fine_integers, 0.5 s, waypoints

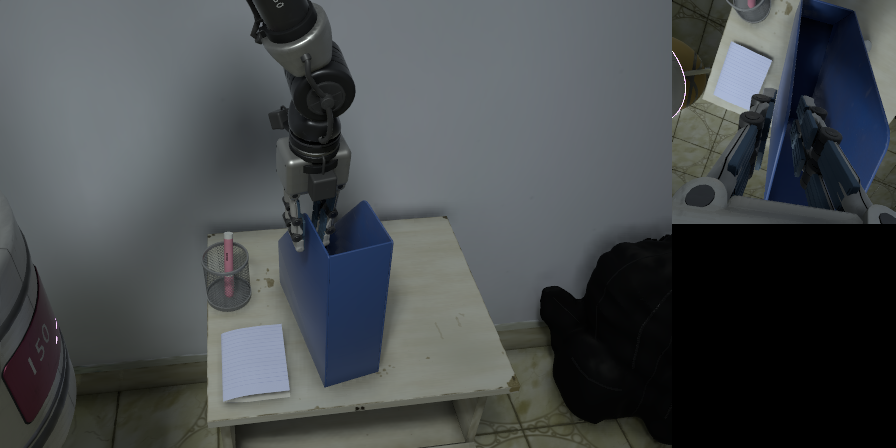R 470 223 269, -3 14 -99, 98 21 0, 24. Camera 389 -463 872, 13 75 -65, 99 -15 3
47021,22341,26905,-19060,-23539,-1376,2399

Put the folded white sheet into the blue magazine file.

44579,21611,33288,-19057,-23546,-1427,2400
